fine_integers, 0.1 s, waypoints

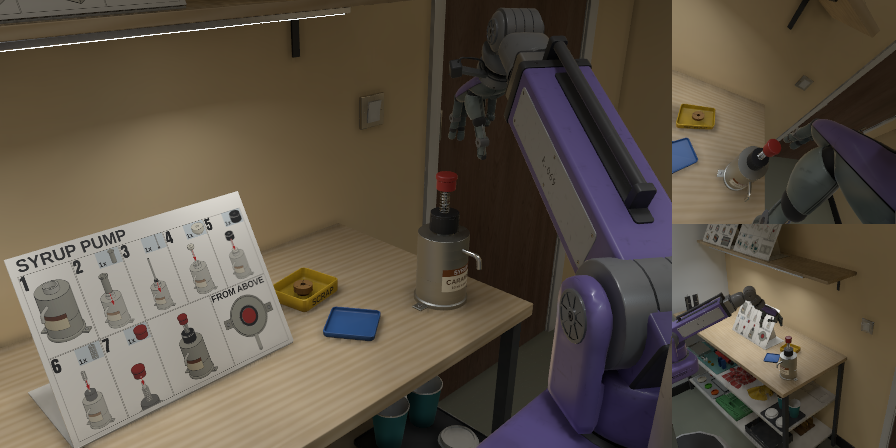R 512 -306 366, 0 0 -100, 86 -52 0, 93, tips 15 -10 122, 24 103 119, 6 105 123, -9 31 79, -18 32 70. Base. Camera -157 642 697, 67 -63 -39, -69 -73 -1
51210,-30619,36569,27361,15434,-23,9310,1474,-1025,12208,2381,10333,11918,612,10462,12296,-861,3134,7859,-1796,3215,7027,0,0,0

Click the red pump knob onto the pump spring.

done
